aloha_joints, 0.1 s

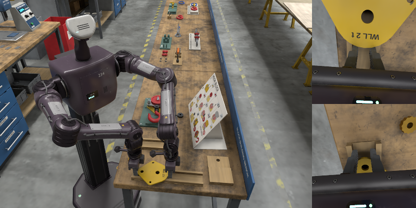R joints 90 15 -112 92 -68 -1 128, 446 -28 890, 0 0 -100, -64 77 0, 25. L joints 91 10 -118 62 -66 14 5, 580 84 894, 0 0 -100, -64 77 0, 24. Torso joints 789. Base. Camera 1102 -511 1920, -58 55 -60, 70 72 -1
[1.596, 0.170, -2.058, 1.077, -1.144, 0.238, 0.083, 0.22, 1.575, 0.253, -1.954, 1.611, -1.190, -0.019, 2.235, 0.23, 0.789, 0.000, 0.000, 0.000]

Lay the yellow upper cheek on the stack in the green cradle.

[1.629, 0.207, -2.022, 1.166, -1.174, 0.247, 0.119, 0.21, 1.623, 0.267, -1.941, 1.660, -1.185, -0.015, 2.249, 0.22, 0.791, 0.000, 0.000, 0.000]
